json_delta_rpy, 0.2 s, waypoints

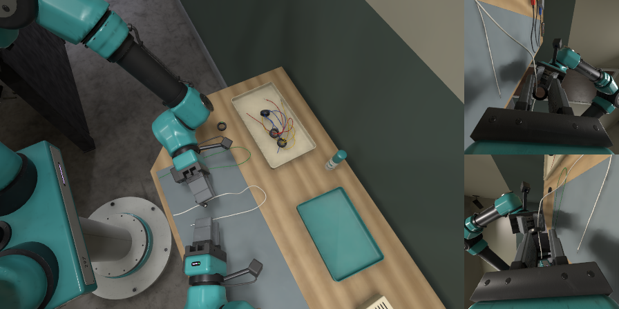R 502 -252 102, 40 89 -21, 22 -32 -92, 27. L 527 -189 108, -1 -99 -12, -19 -11 97, 28. Camera 528 -335 686, 16 34 -93, 89 -45 -1

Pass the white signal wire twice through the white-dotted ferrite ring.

{"right": {"position": {"x": -3.9, "y": 4.3, "z": -0.6}, "rotation": {"roll": 0.7, "pitch": 0.2, "yaw": 0.3}}, "left": {"position": {"x": 0.0, "y": 0.1, "z": 0.0}, "rotation": {"roll": -0.1, "pitch": 0.0, "yaw": 0.0}, "grip": 0.01}}
